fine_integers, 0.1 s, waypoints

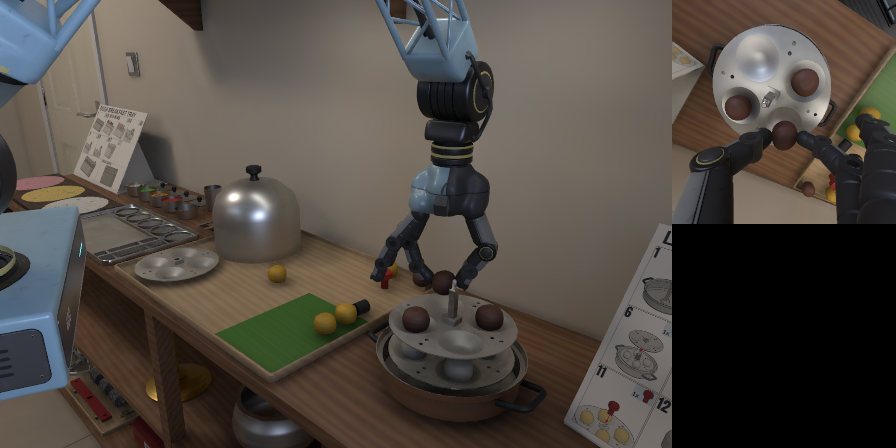R 689 37 979, 0 -1 -100, -73 68 -1, 31, tips 0 -28 176, 30 100 174, 0 27 177, -30 101 173. Camera 260 -597 1328, 34 88 -34, 93 -37 -1
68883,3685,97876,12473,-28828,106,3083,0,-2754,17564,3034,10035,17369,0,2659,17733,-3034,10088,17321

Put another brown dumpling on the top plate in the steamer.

69025,3647,95273,12403,-28818,-18,1599,0,-2428,17472,3034,10043,17376,0,2158,17613,-3034,10133,17318
